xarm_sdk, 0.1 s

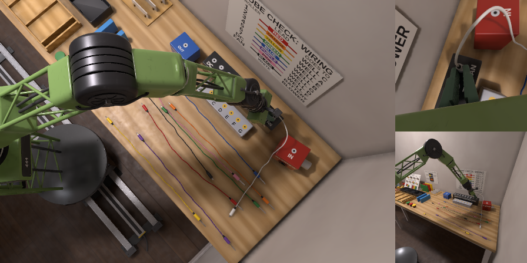R 1106 -23 94, 54 -24 -81, -41 -91 -1, 11. Camera 826 -223 1188, -1 17 -99, 99 -14 -3
arm.set_servo_cartesian([1105.9, -23.4, 93.8, -179.5, -36.2, -24.8])
arm.set_gripper_position(88)

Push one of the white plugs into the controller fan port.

arm.set_servo_cartesian([1105.9, -23.4, 94.8, -180.1, -36.4, -24.4])
arm.set_gripper_position(196)
